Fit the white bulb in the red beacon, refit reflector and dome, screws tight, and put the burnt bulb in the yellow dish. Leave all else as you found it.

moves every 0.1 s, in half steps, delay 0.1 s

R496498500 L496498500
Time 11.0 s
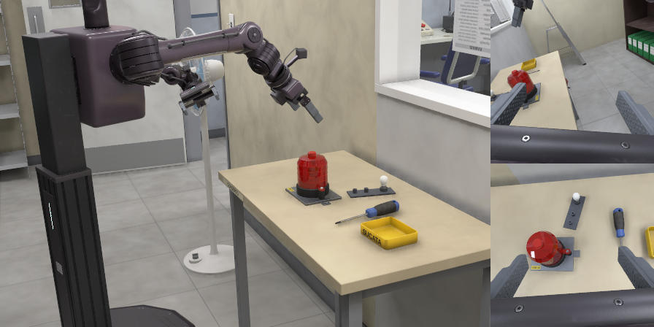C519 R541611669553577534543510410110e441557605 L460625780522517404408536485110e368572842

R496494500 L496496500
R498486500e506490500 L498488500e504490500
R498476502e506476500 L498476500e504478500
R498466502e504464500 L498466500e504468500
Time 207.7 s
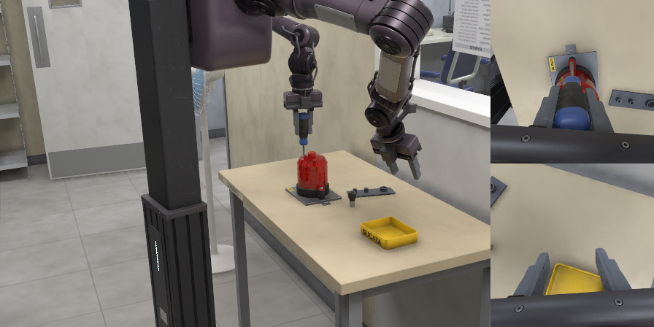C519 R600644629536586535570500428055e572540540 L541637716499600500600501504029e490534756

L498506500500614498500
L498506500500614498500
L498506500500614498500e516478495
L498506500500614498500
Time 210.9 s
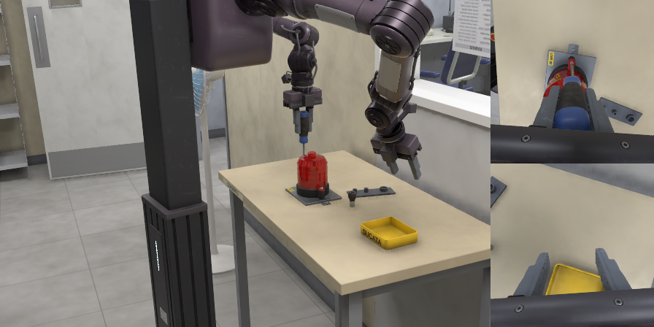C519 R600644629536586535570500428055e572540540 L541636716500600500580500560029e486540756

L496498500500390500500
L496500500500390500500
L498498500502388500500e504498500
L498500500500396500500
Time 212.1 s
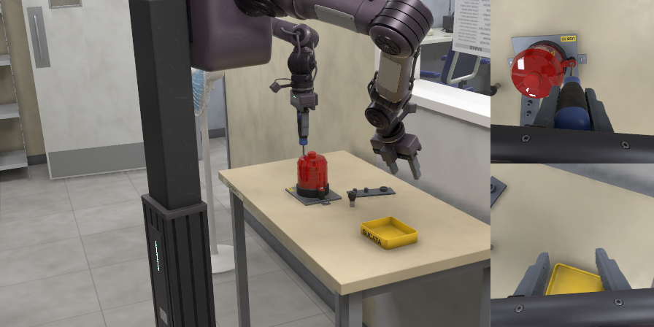C519 R600644629536586535570500428055e572540540 L541638716500600500493500600029e485542756

L498506502500612500500
L498506502500612498500e512480501
L498506502500614498500
L498506500500614498500
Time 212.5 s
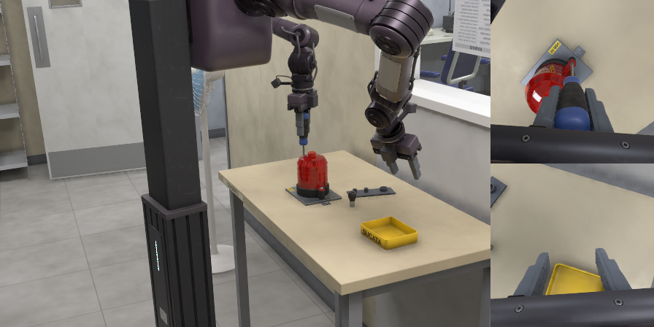C519 R600644629536586535570500428055e572540540 L541638716500600499562501578029e487539756

L498506500502614498500
L498506500502614498500e516482497
L498506502500614498500
L498506502500614498500
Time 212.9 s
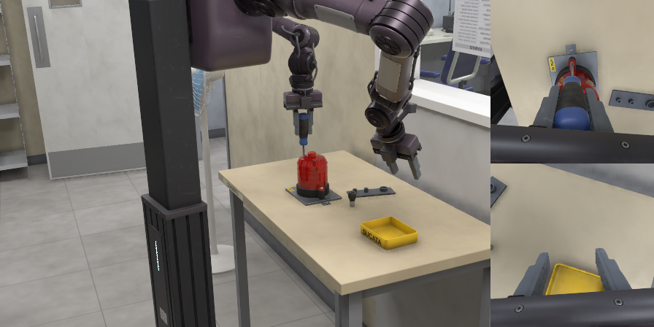C519 R600644629536586535570500428055e572540540 L541638716499600500600501493029e490534756

L498506500500614498500
L500506500500614498500e518478495
L500506500500614498500
L498506500500614498500
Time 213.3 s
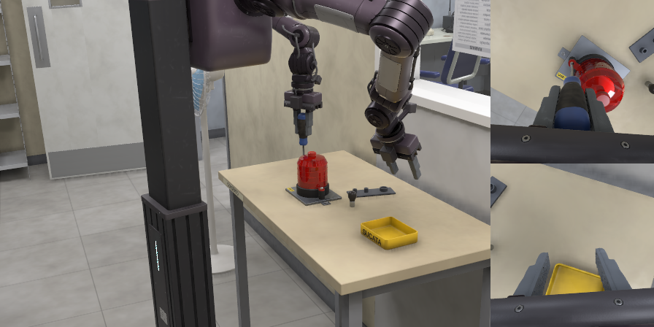C519 R600644629536586535570500428055e572540540 L541638716499600500568501427029e492531756

L498506500500614498500
L498506500498614498500e514478495
L498506502498612498500
L498506500498614498500e502494500
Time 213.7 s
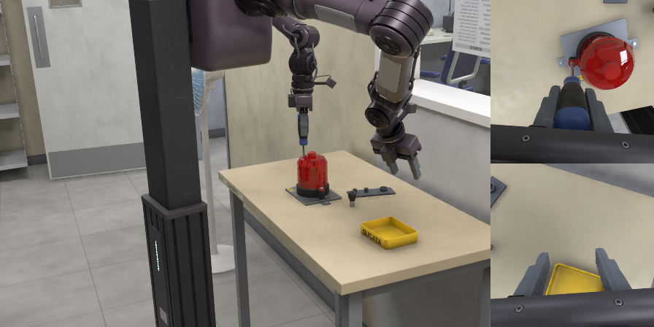C519 R600644629536586535570500428055e572540540 L541638716499600500479500402029e496525754

L496506500500614498500e498504502
L496506500498614498500e498506500
L498506502498614498500e496504502
L498504502498606498500e496504502
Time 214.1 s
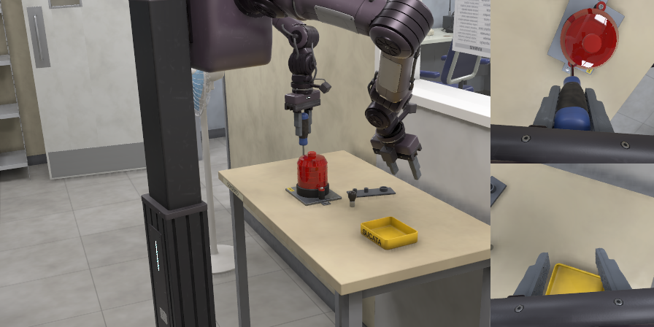C519 R600644629536586535570500428055e572540540 L541638716499600500412499452029e496525755

L498496500500566498500
L498488500500516498500
L498488500500458498500
L496494500500412500500
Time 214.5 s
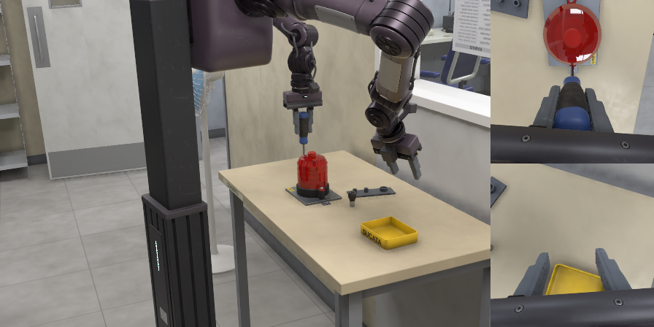C519 R600644629536586535570500428055e572540540 L542636716500600500404500472029e495524755

L496498500500394500500
L498500500500390500500
L500500500500388500500
L500498500500388500500
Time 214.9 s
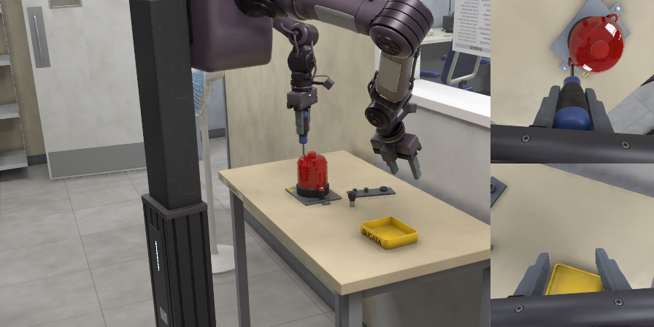C519 R600644629536586535570500428055e572540540 L541636716500600500464500407029e491531756

L498498500500388500500e494516500
L496500500502388500500e498508500
L498500502502388498500
L498500500500388498500e494516500
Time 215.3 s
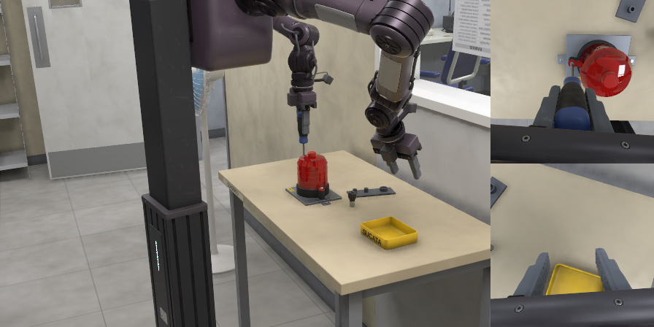C519 R600644629536586535570500428055e572540540 L542636716500600500548500412029e489534756

L498498500500390500500
L498498500500390500500
L498498502500388500500
L496498502500388500500e494512500
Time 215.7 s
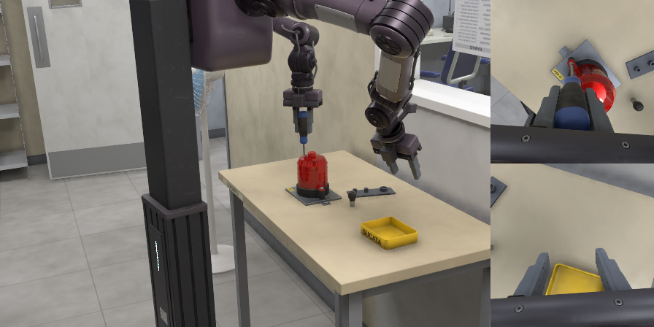C519 R600644629536586535570500428055e572540540 L542636716500600500598500478029e487538757

L496500500500388500500
L498500500500388500500
L496498500500388500500
L496498500500388500500
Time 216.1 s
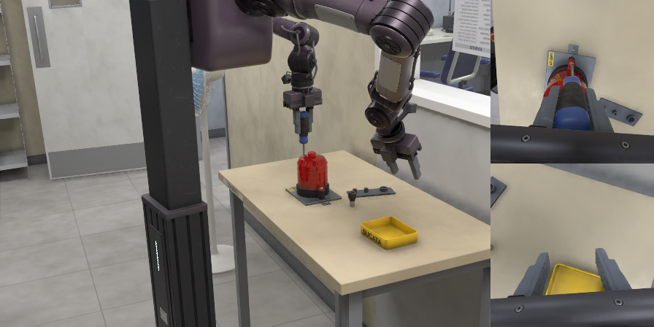C519 R600644629536586535570500428055e572540540 L541636716500600500580500560029e485542756

L496498500500390500500e496512498
L498498500500390500500e506492500
L498500500500388500500
L498500500500396500500
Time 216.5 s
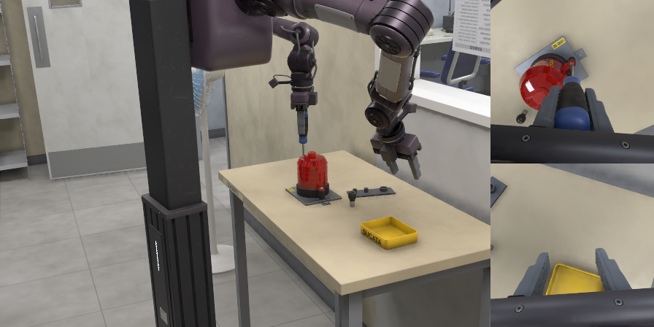C519 R600644629536586535570500428055e572540540 L541636716500600500508500600029e485542756

L496508500500436500500e500508498
L496514500
L498508500
hold
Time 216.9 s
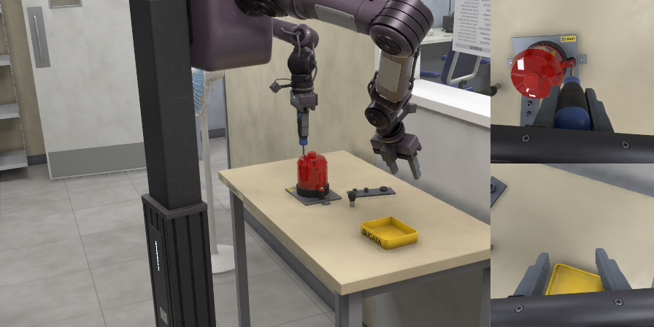C519 R600644629536586535570500428055e572540540 L541638716500600500480500598029e485544756

hold
L498506500500548500500
L498506500500594500500
L498506502500610498500
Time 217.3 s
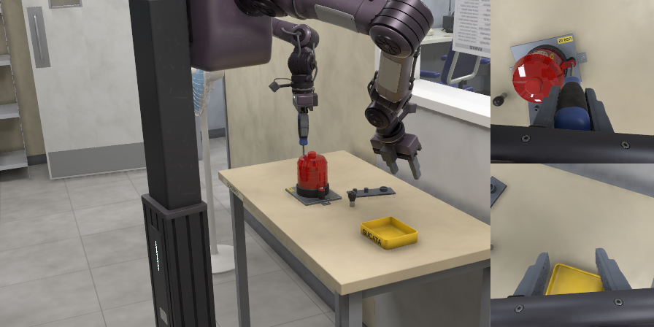C519 R600644629536586535570500428055e572540540 L541638716499600500504500600029e485543756

L498506502500614498500e510482501
L498506502500614500500
L500506500500614500500
L498506500500614498500
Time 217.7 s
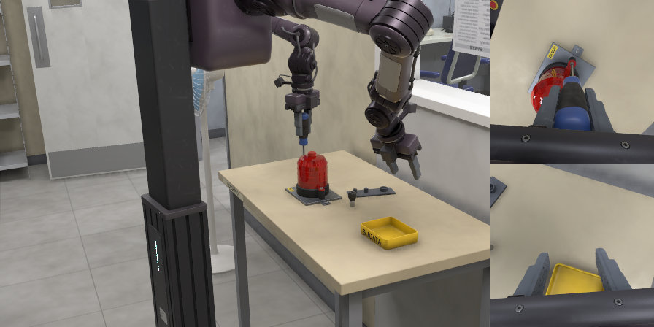C519 R600644629536586535570500428055e572540540 L541638716499600500584501555029e488539756

L498506500500614498500e512480501
L498506500500614498500
L498506500500614498500
L498506500500614498500
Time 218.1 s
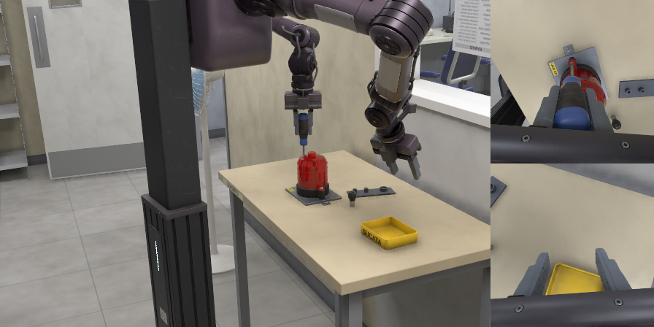C519 R600644629536586535570500428055e572540540 L541638716499600500596501472029e490535756

L498506500500614498500e514480497
L498506500500614498500
L498506500500614498500
L498506500500614498500
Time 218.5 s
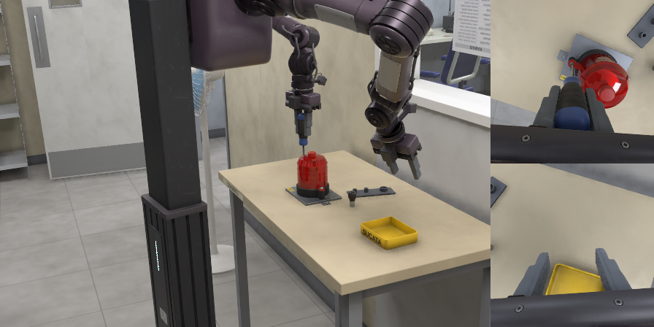C519 R600644629536586535570500428055e572540540 L541638716499600500542501409029e493530756

L498506500498614498500e516474495
L498506502498614498500
L498506500500614498500e508490497
L498506500500614498500e504498498
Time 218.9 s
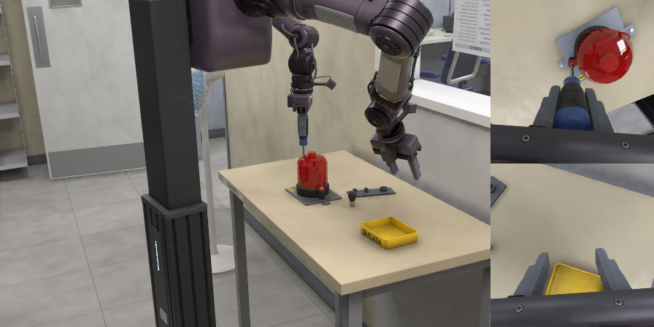C519 R600644629536586535570500428055e572540540 L541638716499600500469500405029e495525755

L498506502500614498500e500502500
L498506502498614498500e500504498
L498504502500606498500e498502502
L498496500500566498500e496504502
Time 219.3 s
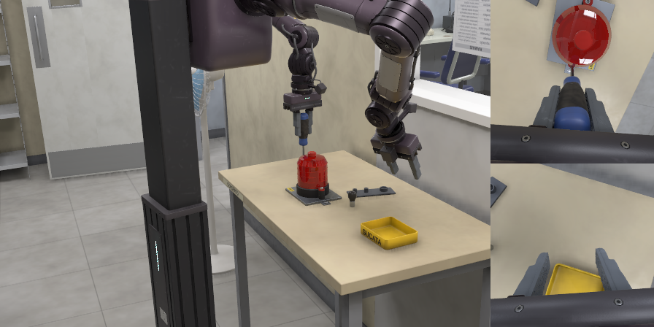C519 R600644629536586535570500428055e572540540 L541638716499600500405499469029e496525755

L498488500500516498500
L498488500500458498500
L496494500500412500500
L496500500500392500500
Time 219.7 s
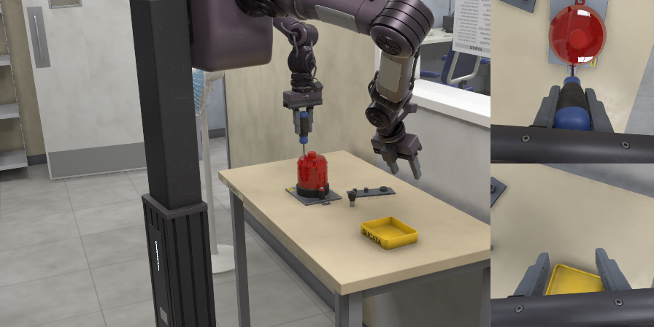C519 R600644629536586535570500428055e572540540 L541636716500600500410500455029e494526756

L498500500500388500500
L498498500500390500500
L500498502500390500500
L498500500500388500500e496514500
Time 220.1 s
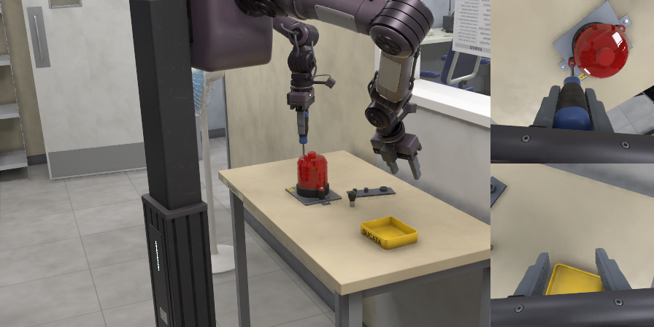C519 R600644629536586535570500428055e572540540 L541636716500600500485500401029e490532756

L498500500500388500500
L498498500502388500500
L498498500502388500500e496514500
L498500500500388500500
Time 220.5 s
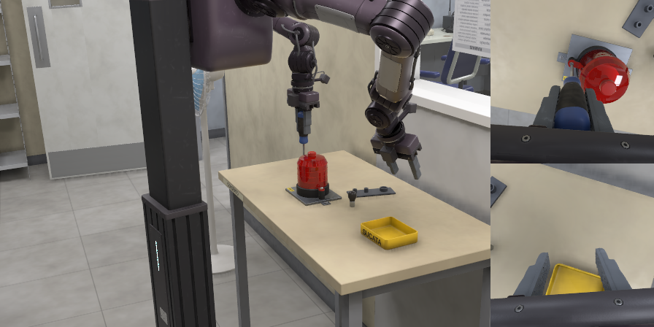C519 R600644629536586535570500428055e572540540 L542636716500600500557500418029e489535756

L498498502500388498500
L496498502500390500500
L496498500500390500500e496514498
L498500500500388500500
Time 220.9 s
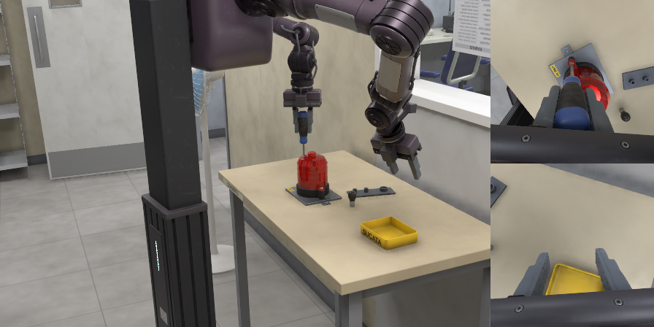C519 R600644629536586535570500428055e572540540 L541636716500600500600500499029e486539756

L498500502500388500500
L496500500500388500500
L496498500500388500500e498510498
L496498500500390500500e506498498
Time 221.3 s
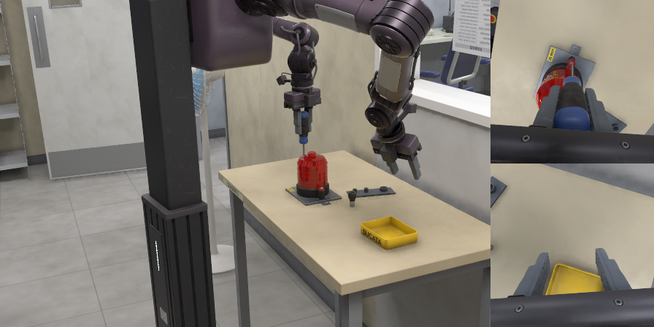C519 R600644629536586535570500428055e572540540 L541636716500600500566500575029e484543756

L498498500500390500500e506498498
L498498500500388500500
L498500500500396500500e504500498
L496508500500436500500e510492499
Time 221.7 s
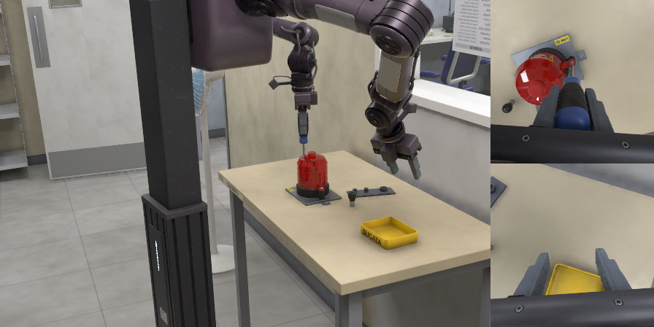C519 R600644629536586535570500428055e572540540 L541636716500600500498500600029e484543756

L498514500500478500500e508498499
hold
hold
hold
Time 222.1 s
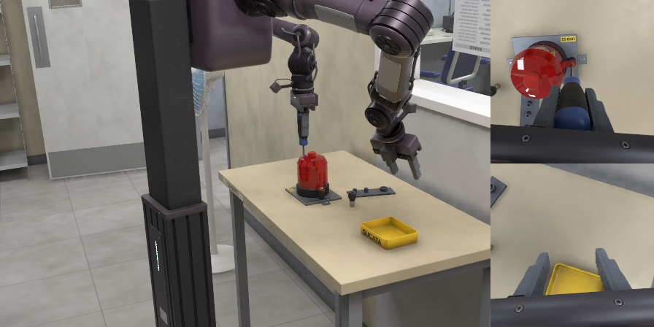C519 R600644629536586535570500428055e572540540 L541638716499600500479500598029e485542756

L498506500500528498500
L498506500500554498500
L498506500500564498500
L498506502500566500500
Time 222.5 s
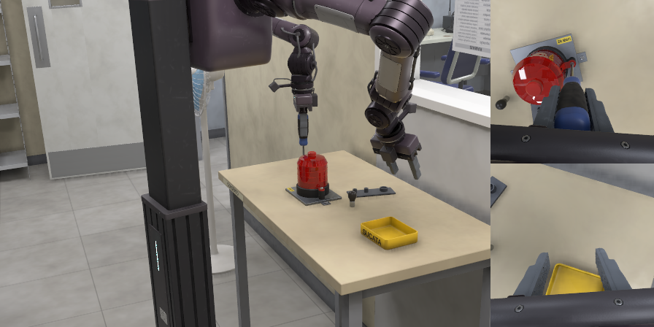C519 R600644629536586535570500428055e572540540 L541638716500600500511500599029e486541756

L498506502500566500500e510490499
L498506502500566498500
L498506500500566498500
L498506500500564498500
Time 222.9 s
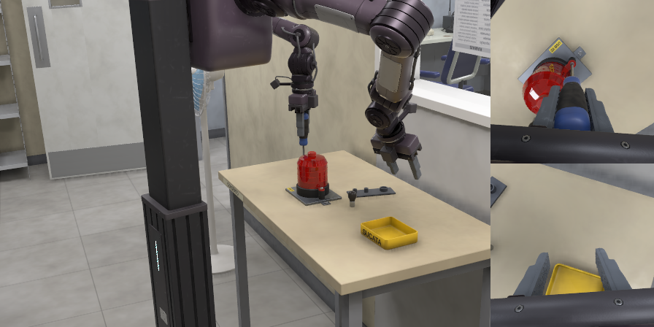C519 R600644629536586535570500428055e572540540 L541638716499600500552501586029e487539756

L498506500500564498500
L498506500500566498500e510488499
L498506500500566498500
L498506500500566498500
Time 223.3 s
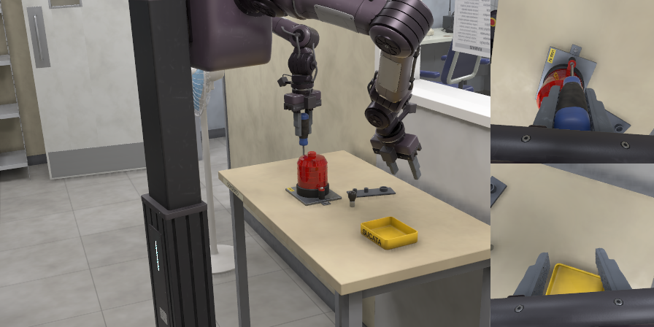C519 R600644629536586535570500428055e572540540 L541638716499600500589501546029e489536756

L498506500500566498500
L498506500500566498500
L498506502500566498500
L498506500500566498500e510486499
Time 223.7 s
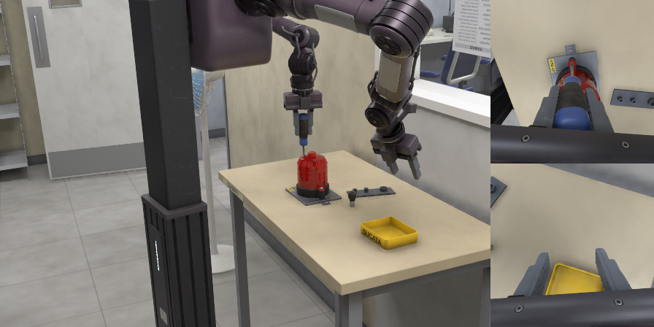C519 R600644629536586535570500428055e572540540 L541638716499600500600501505029e490535756

L498506500500566498500
L500506500500566498500
L498506500500568498500
L498506500500568498500
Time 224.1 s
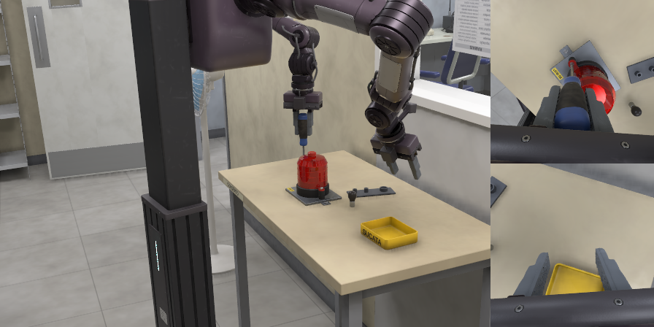C519 R600644629536586535570500428055e572540540 L541638716499600500591501458029e492532756

L498506500500568498500
L498506500500568498500
L498506500500568498500e512482497
L498506500500568498500
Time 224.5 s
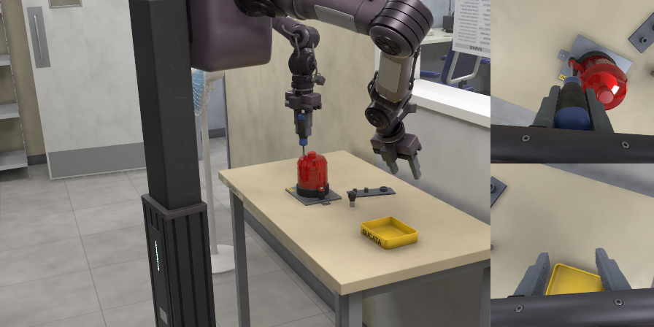C519 R600644629536586535570500428055e572540540 L541638716499600500561501421029e493530756

L498506500500568498500
L498506500500570498500
L498506500500570498500
L496506500500568500500
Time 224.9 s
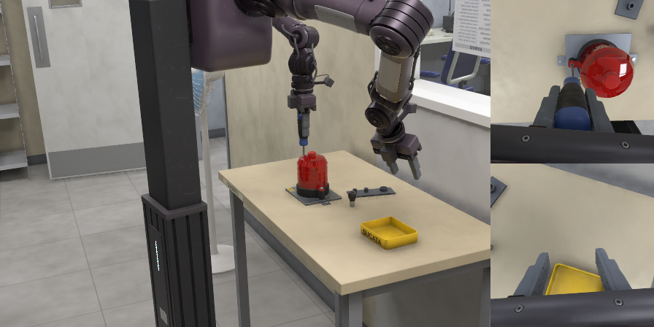C519 R600644629536586535570500428055e572540540 L542638716500600501511501401029e496526755

L496506500500554500500
L496506502500538500500e500506500
L498500502500498500500e502504498
Le504498498
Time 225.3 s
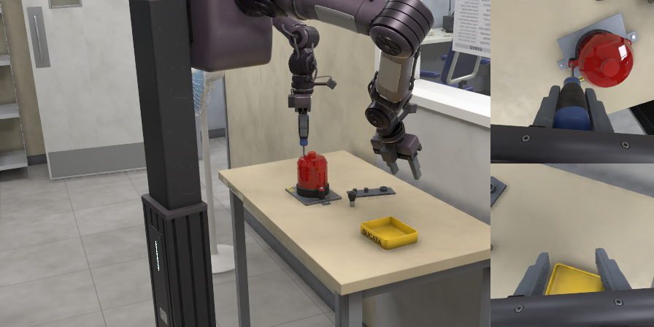C519 R600644629536586535570500428055e572540540 L542638716499600500492500400029e496525755

hold
hold
hold
R491492507502494500500 L496488500
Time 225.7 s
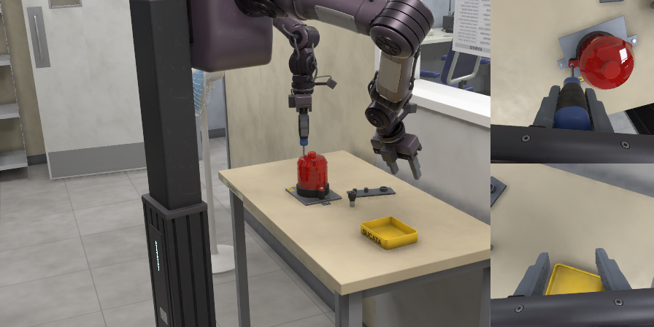C519 R600644629536586535570500428055e572540540 L542638716499600500494500400029e496525754

R485484515504488502500 L496474500
R478470524508478505500 L498458504
R472460532512466505500 L495444508
R465452534516456505500 L493432510
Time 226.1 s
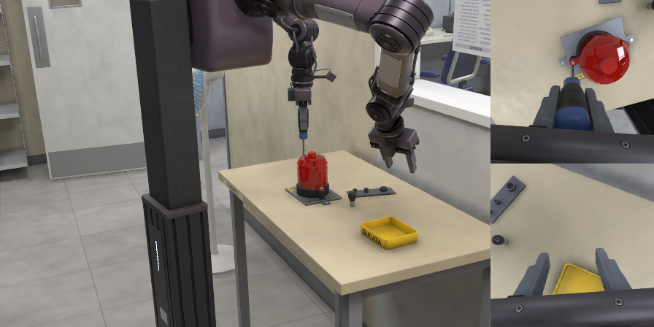C519 R596639633529585543578505438055e571539538 L542631717500600501494500400029e494522755

R463450535518450505500 L493426508498498498500
R465452534522450504500 L502424494488490495500
R467450534526450502500 L514428475479482490500e459476511
R468452532526450502500 L528440448469474486500
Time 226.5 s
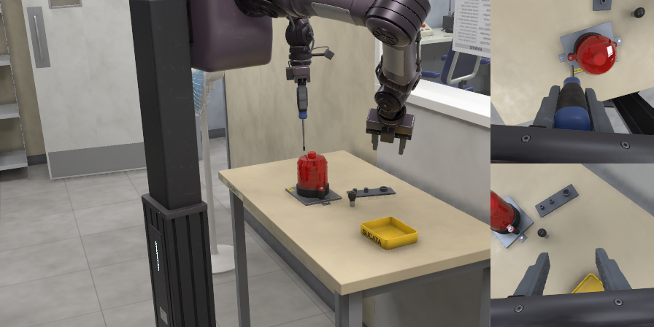C519 R588627642503576565596515478055e568534535 L543613715504600492501492400029e484514759

R468454532528452500500 L540454423459468485500
R470456532532454498500 L547470409455466487500
R470456530534456497500 L549484403455466487500
R468458532536458497500 L550498401455468489500e508540499
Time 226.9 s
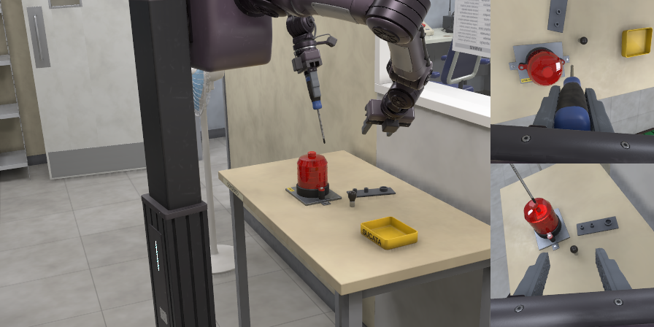C519 R582617649478559577598514517055e570534536 L553606696520591464523460411029e480519760

R465460534536460497500 L549508405456472493500
R465468534534466497500 L542516415462478495500
R469478534530472496500 L535520428470482496500
R474490528522482498500 L524518450480488497500
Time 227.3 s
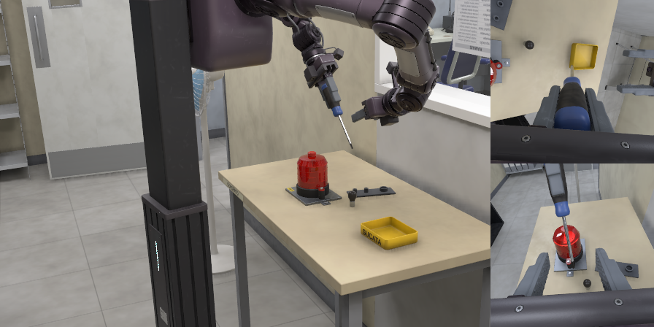C519 R576611655460541582591504542055e572536539 L562608679530579446534438429029e483526759

R483496519514490499500 L512512471490494497500
R489498509 L503506486496498498500
L498502496498500500500
hold
